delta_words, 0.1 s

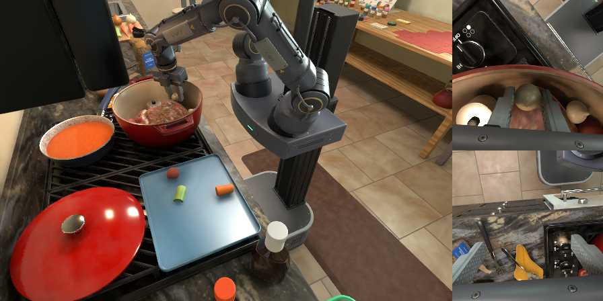R -149 273 1121, 0 100 0, 40 0 -92, 110. L -187 497 830, 7 99 16, 93 0 -37, 32. Base. Camera 575, 0 68 73, 100 0 0

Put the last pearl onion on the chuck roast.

R right 0 tipaway 0 L left 1 down 27 away 2 tipaway 0 close 4 B500500500
